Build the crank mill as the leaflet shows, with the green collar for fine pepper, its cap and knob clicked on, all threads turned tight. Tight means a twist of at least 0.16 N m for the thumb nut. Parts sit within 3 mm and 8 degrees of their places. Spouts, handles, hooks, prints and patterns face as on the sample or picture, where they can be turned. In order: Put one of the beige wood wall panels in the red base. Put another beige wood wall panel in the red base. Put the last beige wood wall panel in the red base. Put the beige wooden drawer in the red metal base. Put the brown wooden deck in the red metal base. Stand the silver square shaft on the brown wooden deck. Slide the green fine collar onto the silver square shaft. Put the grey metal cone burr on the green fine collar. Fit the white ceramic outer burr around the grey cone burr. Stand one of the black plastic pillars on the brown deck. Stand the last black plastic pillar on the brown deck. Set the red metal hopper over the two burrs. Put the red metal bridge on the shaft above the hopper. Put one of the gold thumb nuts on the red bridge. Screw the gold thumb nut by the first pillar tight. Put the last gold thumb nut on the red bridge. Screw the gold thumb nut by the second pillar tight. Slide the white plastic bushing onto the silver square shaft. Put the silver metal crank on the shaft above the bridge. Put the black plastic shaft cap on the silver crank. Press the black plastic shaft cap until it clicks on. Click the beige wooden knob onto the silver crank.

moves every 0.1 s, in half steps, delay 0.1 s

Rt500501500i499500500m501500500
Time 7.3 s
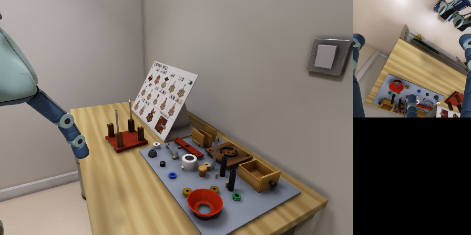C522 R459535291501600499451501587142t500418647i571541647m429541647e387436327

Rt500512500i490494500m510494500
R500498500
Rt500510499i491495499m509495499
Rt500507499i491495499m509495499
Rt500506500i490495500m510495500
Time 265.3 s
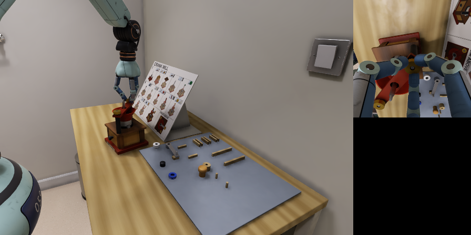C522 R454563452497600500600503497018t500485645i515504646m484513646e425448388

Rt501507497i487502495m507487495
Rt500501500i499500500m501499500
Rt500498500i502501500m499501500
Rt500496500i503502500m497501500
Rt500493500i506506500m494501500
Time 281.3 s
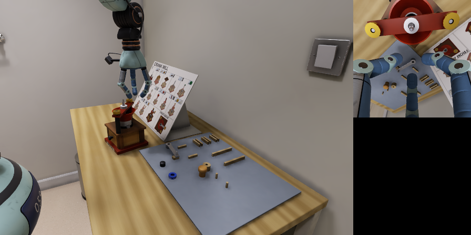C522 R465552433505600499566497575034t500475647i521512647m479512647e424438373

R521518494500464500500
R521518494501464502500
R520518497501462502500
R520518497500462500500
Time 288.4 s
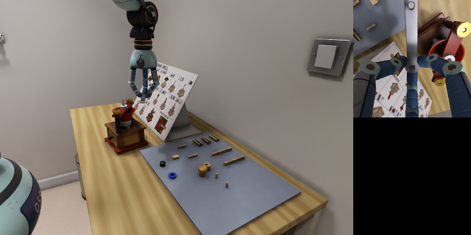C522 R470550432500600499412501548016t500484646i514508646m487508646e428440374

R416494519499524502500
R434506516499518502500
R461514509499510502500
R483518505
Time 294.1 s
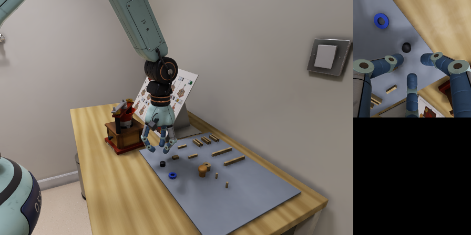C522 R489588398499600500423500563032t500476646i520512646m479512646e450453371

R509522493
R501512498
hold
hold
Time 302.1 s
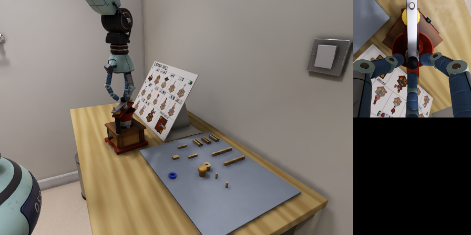C522 R452555435501600501423500563029t500477646i519511647m481512647e421438374

R499486498
R500492500
hold
hold
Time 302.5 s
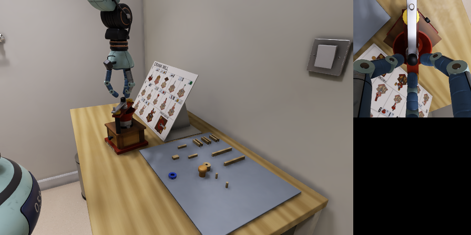C522 R452552435501600501423500563029t500477646i519511647m481512647e420437373

Ri498499500m501499500
Rt500504501i495497500m504497500
hold
Rt500505500i495497500m504497500
Rt500506500i495497500m505497500
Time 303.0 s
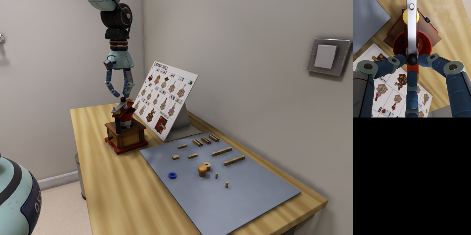C522 R452552435501600501423500563021t500481647i515509647m484509647e420437373

Rt500506500i495497500
Rt500505500i494497500m505497500
Rt500506500i494497500m505497500
Rt500506500i494497500m505497500
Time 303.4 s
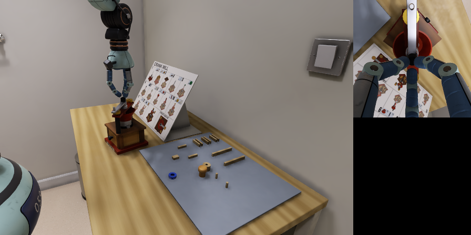C522 R452552435501600501423500563009t500487647i510506647m489506647e420437373

Rt500506499i495497499m505497499
Rt500506499m505497499
Rt500504498i494496496m505497497
Rt500504498i493496496m505497497
Rt500505498m506497497
Ri493496497
hold
R502502499
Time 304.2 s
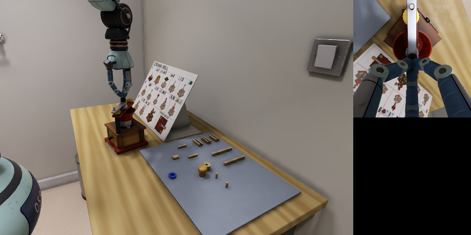C522 R452552435501600501423500563000t500493647i506504648m493504647e420437373

R502504499
R500508500
R500510500
R500514500t500504497i494496496
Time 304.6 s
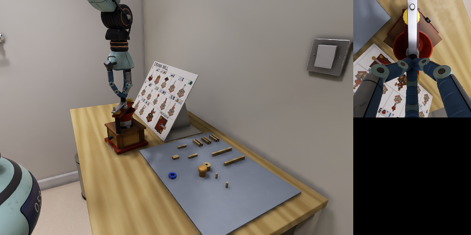C522 R452553435501600501423500563000t500493647i505504648m493504647e420437373

R500518500
R500522500
R500524500t500504498
R502528499i494498498
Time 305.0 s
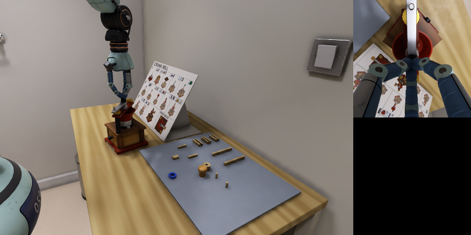C522 R452554435501600502423499563000t500492647i505503646m493503647e420437373

R502532499m505498498
R502536499t500507496i491497496m508497496
R502540499
Ri491497497
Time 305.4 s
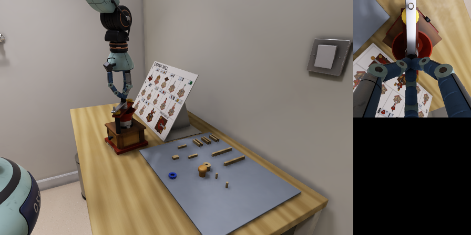C522 R452554435501600503423499563000t500492647i506502645m492502646e420437374

hold
Rt500508497i491496497m509497497
Ri490496497
hold
hold
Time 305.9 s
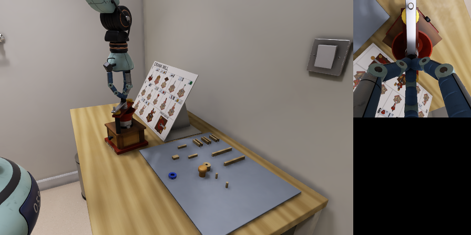C522 R452554435501600503423499563000t500492647i506502645m492502646e420437374

R504538499
R504528499
R502516499
R502506499
R502498499
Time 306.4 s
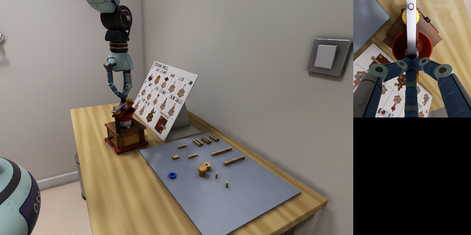C522 R452554435501600502423499563000t500492647i505502646m492502646e420437373

R500492500
R500490500t500508496m510496495
R500492500t500509496i489493494m511495494
Rt500510495i488493492m512494493
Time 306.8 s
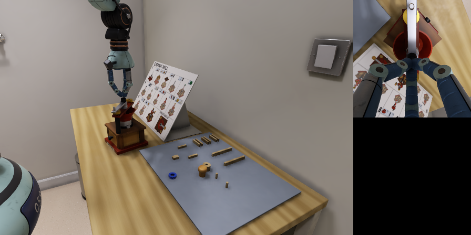C522 R452552435501600501423500563000t500493647i505503647m493503647e420437373

Rt500511495i487492492m513494493
Rt500511494i486492491m514493492
R499500498t500508495i490494493m510495494
R505490495500502500500t500501497i497498496m503499496
R514480490500504500500t500489499i509506499m491505499
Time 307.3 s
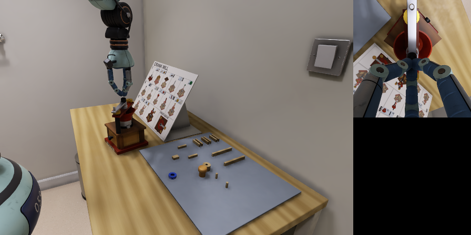C522 R452551435501600501423500563000t500493647i505503647m493503647e420436372

R535482476500512500500t500481500i517511500m484510500
R555494460498522501500t500482501i517511501m484509501
R567508450498530501500i512507501
R573516449499534498500m495503500
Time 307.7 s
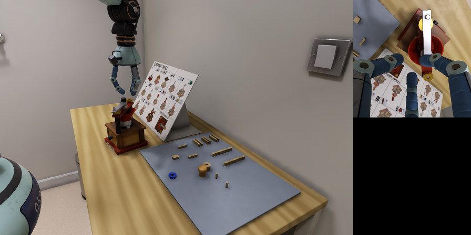C522 R461548428500600501431500572033t500475647i520513647m479511646e421435369

R575522448499534498500t500499500m499501500
R574528446500536500500i501500500
R573530449500536500500t500501500i500499500
R573530449498536499500
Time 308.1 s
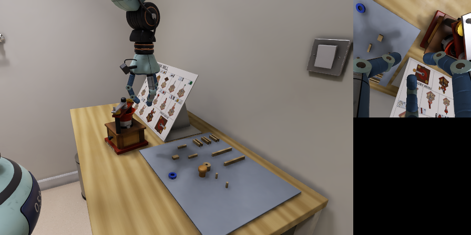C522 R477554417500600501452499588038t500473647i523514647m477513646e428437367

R571532449498534499500
R569534450500534500500
R571536449500536500500
R570538447498536499500
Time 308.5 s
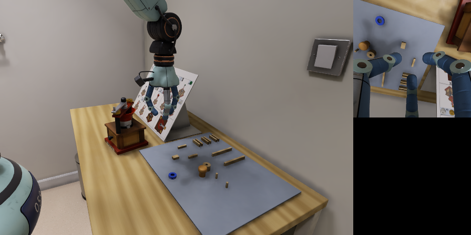C522 R493561405500600500477500597037t500473647i523513647m477513646e438441366

R571540449499534498500
R568542452500534500500
R566546453500534500500
R564550455499536498500
